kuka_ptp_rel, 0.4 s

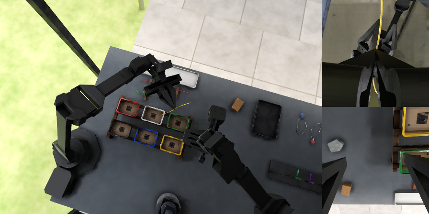R joints 65 42 26 -3 114 59, 289 -9 1021, 3 -6 -100, -7 100 -6, 66. L joints 22 33 82 85 108 -101, 375 132 1029, -66 -75 6, 72 -65 -25, 0. Camera 230 131 1697, 18 6 -98, 37 -93 1

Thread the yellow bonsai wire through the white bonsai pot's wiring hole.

L: PTP_REL {A1 -0.05, A2 0.34, A3 -0.05, A4 -0.10, A5 0.04, A6 -0.28}
